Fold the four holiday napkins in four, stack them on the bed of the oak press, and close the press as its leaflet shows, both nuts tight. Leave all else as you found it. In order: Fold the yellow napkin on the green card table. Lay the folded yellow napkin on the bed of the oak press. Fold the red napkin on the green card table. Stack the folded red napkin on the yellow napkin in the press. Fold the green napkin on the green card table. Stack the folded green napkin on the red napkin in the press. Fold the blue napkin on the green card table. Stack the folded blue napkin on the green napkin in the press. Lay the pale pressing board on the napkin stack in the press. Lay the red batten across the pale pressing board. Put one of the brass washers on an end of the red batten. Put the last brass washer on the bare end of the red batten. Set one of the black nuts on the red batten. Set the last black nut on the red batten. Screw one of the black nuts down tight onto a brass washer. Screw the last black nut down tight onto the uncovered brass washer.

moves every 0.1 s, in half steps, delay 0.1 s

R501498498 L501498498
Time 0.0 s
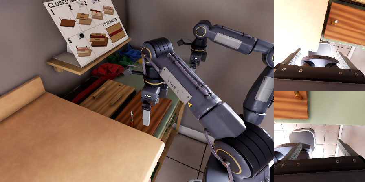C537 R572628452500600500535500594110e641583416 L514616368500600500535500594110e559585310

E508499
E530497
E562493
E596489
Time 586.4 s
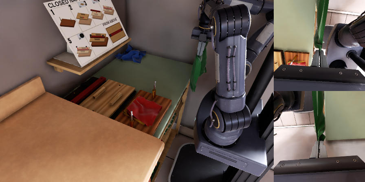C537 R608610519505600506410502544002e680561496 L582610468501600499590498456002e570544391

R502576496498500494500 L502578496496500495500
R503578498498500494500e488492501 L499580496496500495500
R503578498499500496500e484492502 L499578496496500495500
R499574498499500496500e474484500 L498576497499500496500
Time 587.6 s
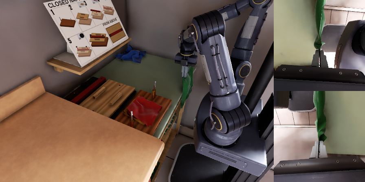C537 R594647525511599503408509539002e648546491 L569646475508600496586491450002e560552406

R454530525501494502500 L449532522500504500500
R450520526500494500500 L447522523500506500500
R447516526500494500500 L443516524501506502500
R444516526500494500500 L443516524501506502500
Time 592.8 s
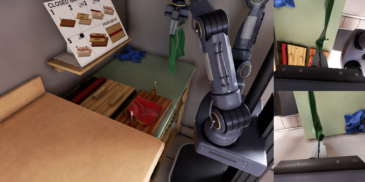C537 R572587536494599511414489549002e641544489 L546587486491599504592510462002e565552410

hold
hold
hold
hold
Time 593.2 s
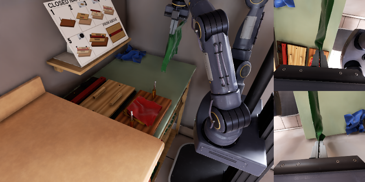C537 R572587536494599511414489549002e641544489 L546587486491599504592510462002e565552410

hold
hold
hold
hold
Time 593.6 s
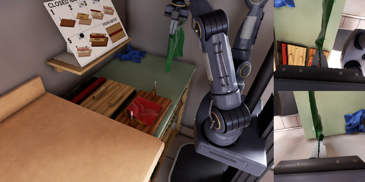C537 R572587536494599511414489549002e641544489 L546587486491599504592510462002e565552410

hold
hold
hold
hold
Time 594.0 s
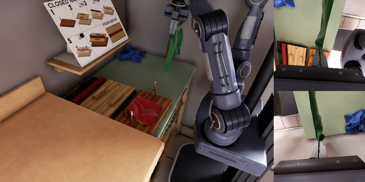C537 R572587536494599511414489549002e641544489 L546587486491599504592510462002e565552410

hold
hold
hold
hold
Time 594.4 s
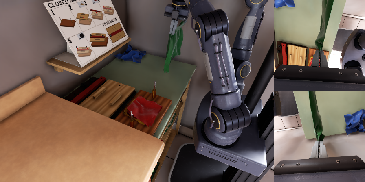C537 R572587536494599511414489549002e641544489 L546587486491599504592510462002e565552410

hold
hold
hold
hold
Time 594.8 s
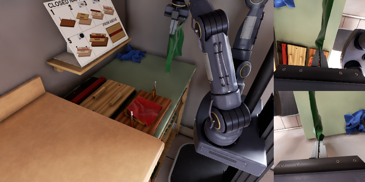C537 R572587536494599511414489549002e641544489 L546587486491599504592510462002e565552410

hold
hold
hold
hold
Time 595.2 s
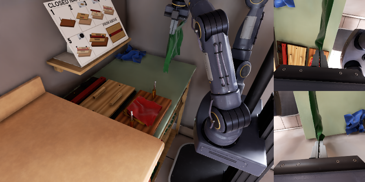C537 R572587536494599511414489549002e641544489 L546587486491599504592510462002e565552410

hold
hold
hold
hold
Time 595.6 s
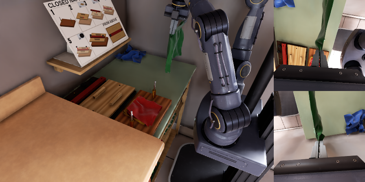C537 R572587536494599511414489549002e641544489 L546587486491599504592510462002e565552410

hold
hold
hold
hold
hold
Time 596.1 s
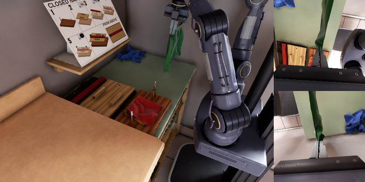C537 R572587536494599511414489549002e641544489 L546587486491599504592510462002e565552410

hold
hold
hold
R505502496 L504502495
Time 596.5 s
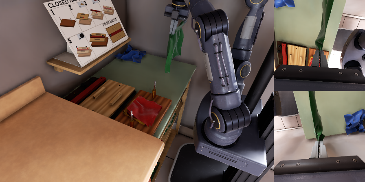C537 R572587536494599511414489549002e641544489 L546587486491599504592510462002e565552410

R515520491500498497500 L514520489499502498500
R526538485499496496500 L526538485498506497500
R532548483499494496500 L531548481498506497500
R532548483499494496500 L533550480498506497500
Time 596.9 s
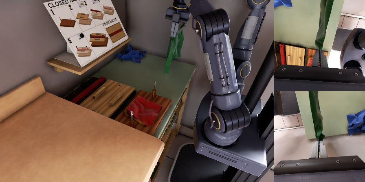C537 R575591535496599511413491548002e645545490 L549591485492600504591509460002e565551407

R534550481499494496500 L533550480499506496500
R531548484499494496500 L531550481498506494500
R517548489499496496500 L519550488
R505550496499500496500 L505550494498502497500
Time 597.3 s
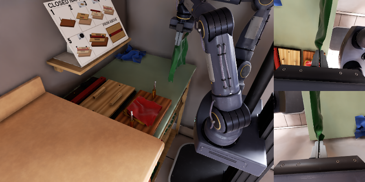C537 R582602532498600509410494544002e654548493 L555602481495600503590505456002e564549402

R497550500499500496500 L498550497496500495500
R497548500499500496500 L498552497
R497548500499500496500 L496550498498500497500
R496548501499500496500 L494550499498500497500
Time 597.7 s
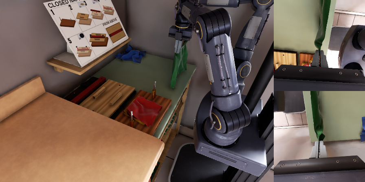C537 R582613532501600508410498544002e650547492 L555613481498600501590502456002e563550403

R485544507 L484546505499500496500
R471538512499500498500e425484475 L470542510
R464536515 L463540514499500498500
R462534517502500499500 L461538515
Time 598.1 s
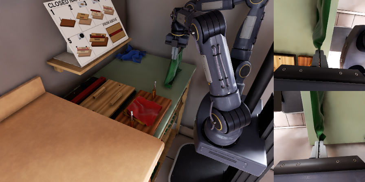C537 R578623533504600506410501544002e640544488 L552623483501600500590499456002e559552406

R463536518 L462538517499500498500
R463534518500500500500 L464536515
R463534518499500498500 L462538517499500498500
R463536518 L462538517
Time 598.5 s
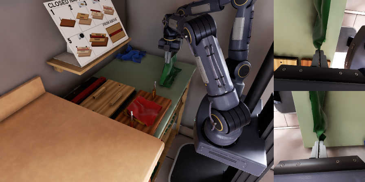C537 R570631537505600506410502544002e623544485 L544631487502600499590498456002e555557411

R461538518 L459540516
R459538516502500499500 L459540516499500498500
R458538517 L458540517
R457538520 L456540519
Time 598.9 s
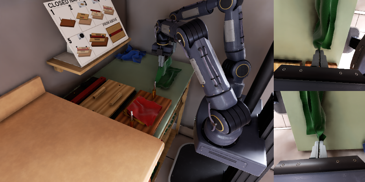C537 R562639541506600505410503544002e608548487 L536639491503600498589496455002e551563417

R459540519500500500500 L456542519
R459540519499500498500 L456542519500500500500
R459538519e440538514 L456540519
R459538519 L458540517
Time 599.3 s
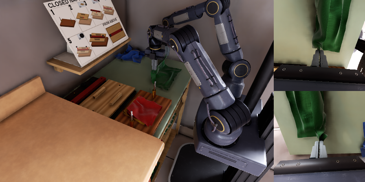C537 R553648546507600505410504544002e596554491 L527648495504600498589496455002e546571423

R462534517 L461536515
R468528514 L467530513
R471524512 L470528510
R473526511502500503500 L470528510
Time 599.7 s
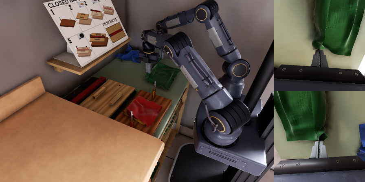C537 R545655550507600505410505544002e587561494 L519655499504600498589495455002e543580428

R471526512 L471528512501500502500
R471526515 L471528512
R473526514 L469526512
R471526512501500502500 L469526512500500503500
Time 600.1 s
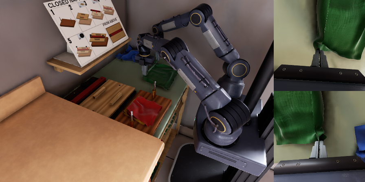C537 R538661553506600505410503543002e582567497 L513662502504600498589496455002e541587432

R471526512 L471528512501500504500
R474524512 L475526510
R483514508501500502500 L484514505
L494504499
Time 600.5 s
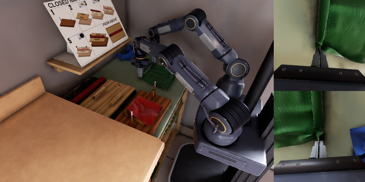C537 R532667556506600505410503544002e577574500 L506668505502600499589498455002e540596436

hold
L502498496
hold
hold
L502502496500500500512
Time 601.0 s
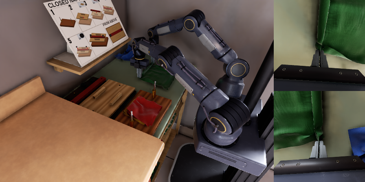C537 R531668556505600506410502543002e576574500 L505668506502600499589498455002e540598437

L500504497500500500521
hold
hold
hold
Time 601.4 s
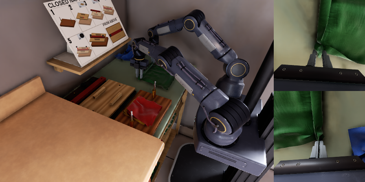C537 R532668556505600506410502543002e576574500 L505669506502600499589498455023e539598437

L502498499500500500508
hold
L500500497500500500509
hold
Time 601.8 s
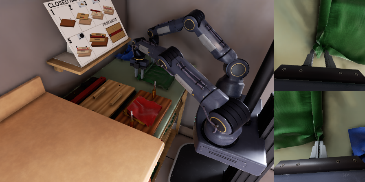C537 R532668556505600506410502543002e576574500 L505669506502600499589498455031e540599437

L500494497
L500474497
L499452496
L498440494
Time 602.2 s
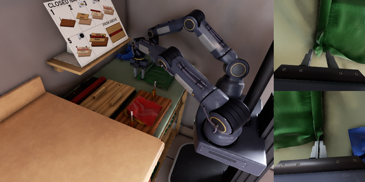C537 R532668556505600506410502543002e576574500 L505667506502600498590498455040e540598437

L501444494
L502464496
hold
hold
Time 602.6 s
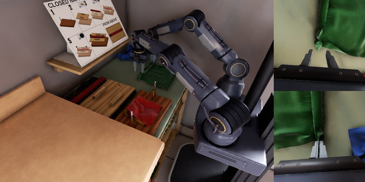C537 R532668556505600506410502543002e576574500 L505657506502600499589498455040e541595437

hold
L520494487502488503503
L543488477505476506505
L554484471505472506500
